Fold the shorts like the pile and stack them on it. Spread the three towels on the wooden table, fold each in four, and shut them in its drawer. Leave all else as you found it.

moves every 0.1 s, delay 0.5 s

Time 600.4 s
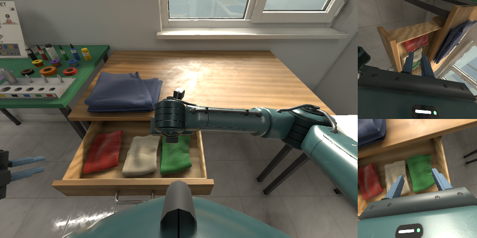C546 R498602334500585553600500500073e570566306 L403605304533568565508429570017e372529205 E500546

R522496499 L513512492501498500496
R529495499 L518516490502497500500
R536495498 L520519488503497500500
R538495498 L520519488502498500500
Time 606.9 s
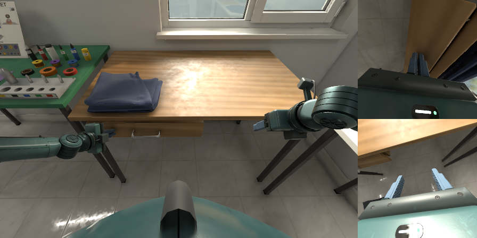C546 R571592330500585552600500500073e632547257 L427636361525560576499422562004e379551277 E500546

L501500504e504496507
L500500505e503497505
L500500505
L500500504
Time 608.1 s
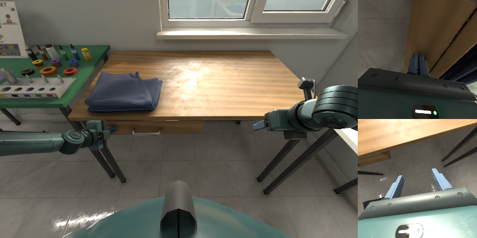C546 R571592330500585552600500500073e632547257 L427636364525560576499422562004e381550280 E500546

L500500494500500500505
L499500486500501500506
L498499482
L498499482
L499498482
L499497481500500500511
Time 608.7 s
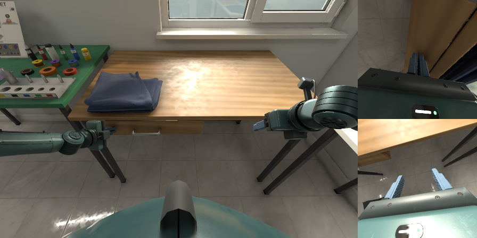C546 R571592330500585552600500500073e632546257 L427636364525560576499422562004e381550280 E500546

L497496481
L496496481500500500511
L495494481
L494492480500500500509
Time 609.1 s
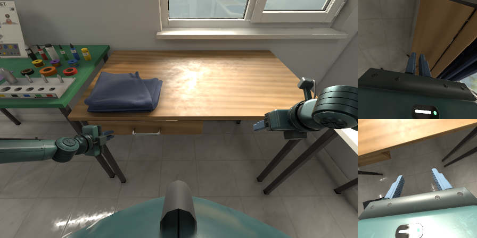C546 R571592330500585552600500500073e632546257 L427635356525560576500422562010e378549275 E500546

L492490479
L490488480500500500509
L489488479
L488486479500501500509
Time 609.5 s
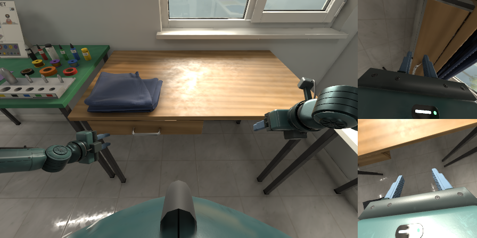C546 R571592330500585552600500500073e632546257 L425633347525560576500422562030e374547269 E500546

L487484478
L487483479500500500509
L491488485
L495493491
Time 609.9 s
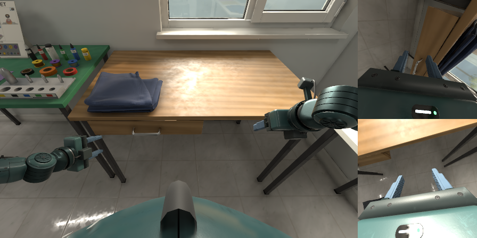C546 R571592330500585552600500500073e632546257 L421628338525560576500422562047e370544259 E500546

L496495494
L495494494
L495494494500500500500
L495494494
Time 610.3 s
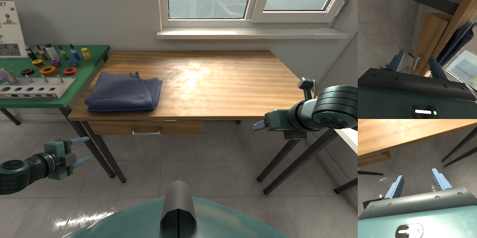C546 R571592330500585552600500500073e632547257 L416622329525560576500422562064e366542243 E500546

L495495494500500501509
Re501505501 L492490489e500487487
Re500506500 L487483482e502473482
L487482482e502472480
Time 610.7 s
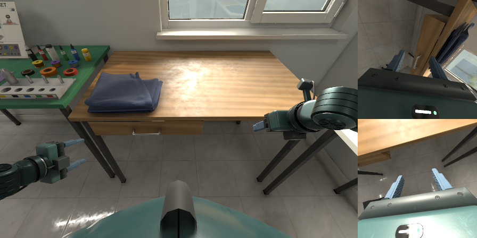C546 R571593330500585552600500500073e632547256 L414620326525560576500422562064e366543236 E500546

L492486488e502478488
hold
hold
hold
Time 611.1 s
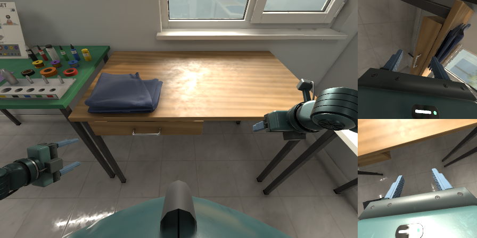C546 R571593329500585552600500500073e632547256 L411617322525560576500421562073e366540231 E500546

hold
L500500500
hold
hold
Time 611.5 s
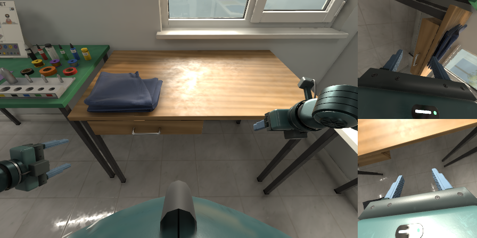C546 R571592329500585552600500500073e632547256 L409612318525560576500422562073e366531226 E500546

hold
hold
hold
hold
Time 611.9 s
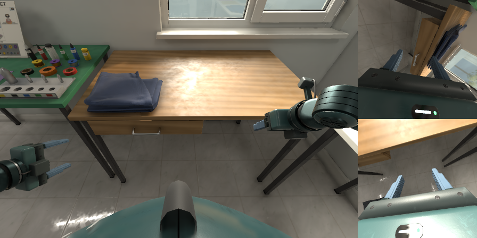C546 R571592330500585552600500500073e632547256 L409612319525560576500422562073e366531226 E500546

hold
hold
hold
hold
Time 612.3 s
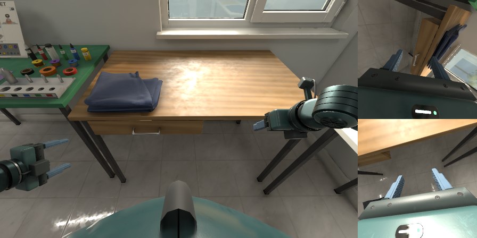C546 R571592330500585552600500500073e632547256 L409612319525560576500422562073e366531226 E500546

done
